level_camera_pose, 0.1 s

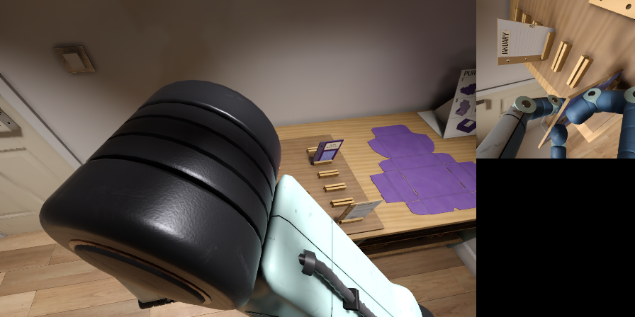R -206 620 243, -28 68 67, -7 69 -73, 21, tips 0 15 132, 15 13 106, -16 13 106. Base. Head -9 52. Camera 764, 0 78 62, 100 0 0
R448655311472568567493569427021t500500500i500500500m500500500 B500500500 E500500

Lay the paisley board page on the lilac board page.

R449650311474559576489577437030t500516480i501497502m500496502
